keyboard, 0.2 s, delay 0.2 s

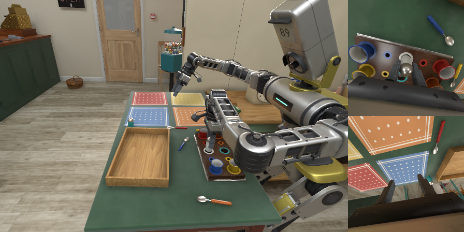R 21 383 1032, -47 88 -6, 11 0 -99, 60. L 177 473 670, 0 100 0, -8 0 100, 30. Base. Camera 543, 2 46 89, 100 -4 0

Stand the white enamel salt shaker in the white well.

L> f6 x4
